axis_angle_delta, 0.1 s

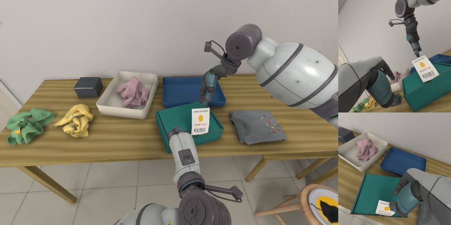R 678 -186 1000, -40 28 -87, 90 -4 -43, 8, tips 22 38 153, 24 78 154, 8 54 91. L 504 -57 963, 63 13 -76, -75 -16 -65, 32, tips 21 -22 153, 21 -94 154, 9 -54 93. Base. Head -5 46. Camera 201 -7 1434, 70 -6 -72, -8 -100 0

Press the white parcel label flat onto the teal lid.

right position: -0.2 0.8 -0.1; rotation: -0.17 0.41 -0.90 5.0; gripper: 1.2; thumb: -0.1 -0.3 0.1; index: 0.0 0.3 0.1; middle: 0.0 0.0 0.2
left position: 0.0 0.0 0.0; gripper: 3.3; thumb: 0.0 0.0 0.0; index: 0.0 0.0 0.0; middle: 0.0 0.0 0.0
base: 0.0 0.0 0.0
head: 0.2 0.0
